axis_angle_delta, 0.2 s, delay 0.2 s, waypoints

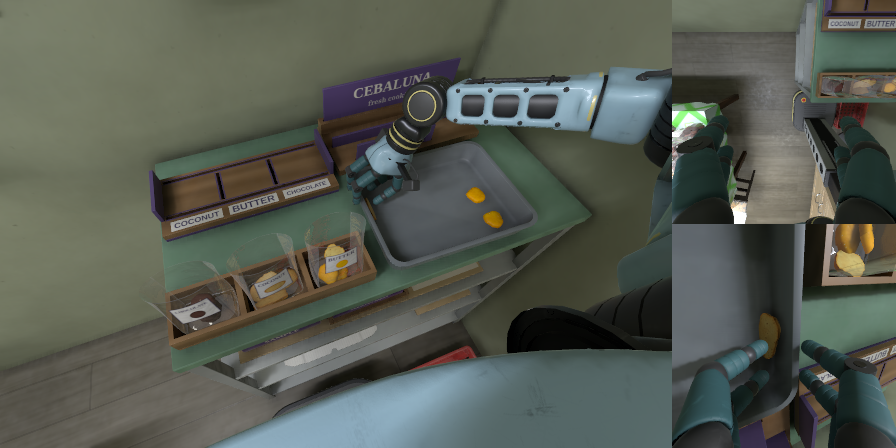R 475 -219 909, 5 39 -92, 2 92 39, 33, tips 19 -24 131, 19 26 131, -19 25 131, -19 -25 131. L 328 319 1221, 0 0 -100, 0 -100 0, 112, tips 19 66 131, 19 -66 131, -19 -66 131, -19 66 131. Base. Head -20 57. Camera 118 -24 1416, 51 -18 -84, -34 -94 0

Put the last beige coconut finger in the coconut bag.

right position: 0.1 -1.7 -1.5; rotation: 0.98 -0.11 0.15 6.8; gripper: 2.6; thumb: 0.0 0.4 -0.1; index: 0.0 -0.6 -0.1; middle: 0.0 -0.7 -0.1; ring: 0.0 0.7 -0.1
left position: 0.1 0.0 0.0
base: 0.0 0.0 0.0
head: 0.4 -0.3
